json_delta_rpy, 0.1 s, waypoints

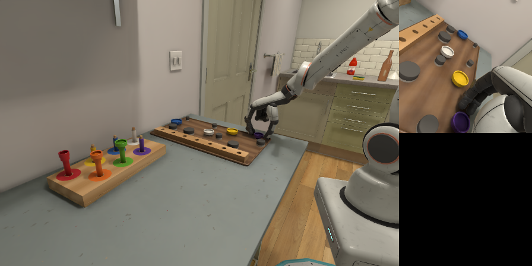R 382 -321 888, 3 -1 -100, 91 -42 3, 48, tips 22 32 177, 33 101 178, 9 101 178, -14 57 94, -31 56 85. Base. Camera 405 593 1248, 24 -89 -39, -96 -27 3

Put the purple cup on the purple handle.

{"arm": {"position": {"x": 0.5, "y": -0.3, "z": -1.9}, "rotation": {"roll": 0.0, "pitch": -0.7, "yaw": 0.5}, "grip": 0.34, "thumb": {"thumb_x": -0.7, "thumb_y": -0.1, "thumb_z": -0.9}, "index": {"index_x": 0.9, "index_y": -0.8, "index_z": 0.0}, "middle": {"middle_x": 0.0, "middle_y": 0.1, "middle_z": 0.0}, "ring": {"ring_x": -0.1, "ring_y": 0.0, "ring_z": -0.6}, "little": {"little_x": 0.8, "little_y": 0.2, "little_z": -0.7}}}
